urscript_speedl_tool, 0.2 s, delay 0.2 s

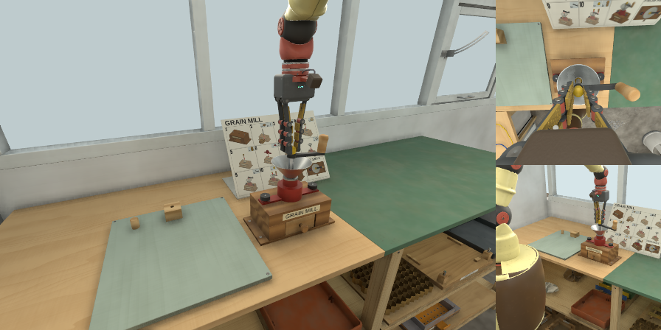R 114 192 597, 1 100 0, 92 -1 39, 20. Base. Camera 428, -1 38 92, 100 2 0

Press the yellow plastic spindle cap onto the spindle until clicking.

speedl(in_tool([-0.001, 0.000, 0.005, 0.00, 0.00, 0.00]), a=5)
rq_move(255)
set_base([0.000, 0.000, 0.00])
